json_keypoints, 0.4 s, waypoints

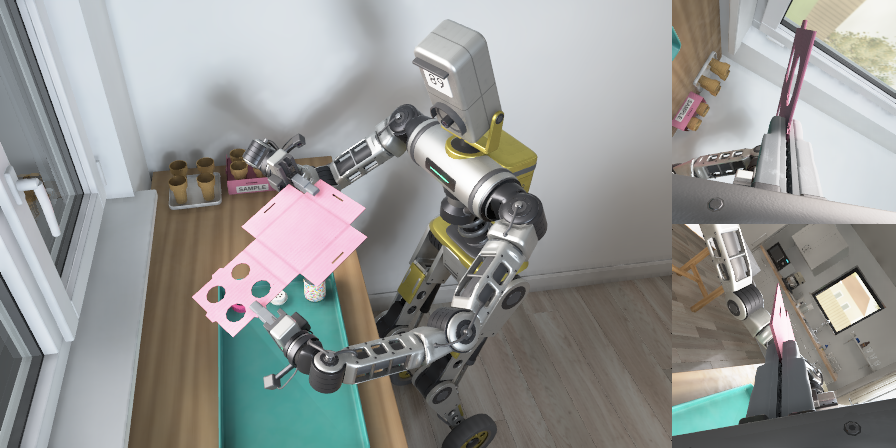R 416 -68 324, -25 97 0, 32 8 94, 1. L 643 121 237, 25 -97 0, 30 8 95, 1. Base. Camera 881 898 1147, -36 -67 -65, -88 48 0
{"right": {"points": [446.3, -184.7, 323.8, 413.1, -69.3, 314.0, 419.8, -67.6, 333.5]}, "left": {"points": [612.8, 236.9, 236.9, 646.3, 121.6, 246.8, 640.1, 120.0, 226.8]}, "base": [0.0, 0.0, 0.000]}

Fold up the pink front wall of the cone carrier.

{"right": {"points": [449.1, -186.6, 318.6, 414.1, -71.7, 309.8, 423.9, -69.2, 327.4]}, "left": {"points": [619.5, 236.3, 281.3, 648.3, 119.8, 291.2, 651.9, 120.8, 271.6]}, "base": [-0.3, 0.0, 0.000]}
